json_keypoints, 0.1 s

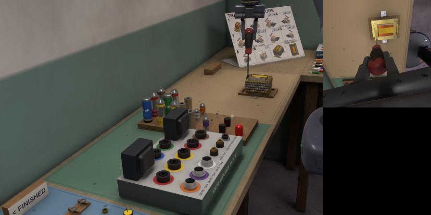R 447 -414 1042, 0 3 -100, -98 -20 -1, 31. Base. Camera 98 1006 1329, 44 -82 -37, -89 -45 -7
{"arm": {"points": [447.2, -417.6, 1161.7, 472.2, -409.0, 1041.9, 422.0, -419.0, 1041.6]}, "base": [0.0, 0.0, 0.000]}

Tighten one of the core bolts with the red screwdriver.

{"arm": {"points": [449.1, -415.6, 1160.9, 463.7, -399.8, 1041.1, 431.6, -426.0, 1040.9]}, "base": [0.0, -0.1, 0.000]}
